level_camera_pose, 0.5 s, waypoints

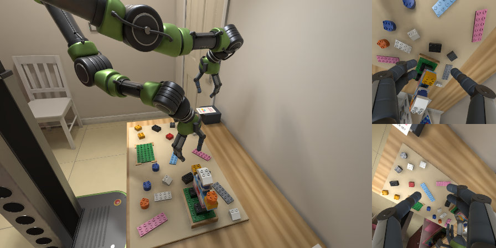R 106 297 727, 0 100 0, 84 0 -54, 50, tips 0 -34 145, 12 33 147, -12 33 147. L 35 430 469, 8 99 -11, 81 0 59, 66, tips 0 42 145, 12 -41 147, -12 -41 147. Base. Camera 601, 3 55 84, 100 -5 0
R526574432500600500584500446050t500500500i500500500m500500500 L509607367508599489581500559066t500500500i500500500m500500500 B500500500

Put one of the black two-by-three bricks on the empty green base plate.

R526600432500600500584500446051 L509634367508599489581500559066
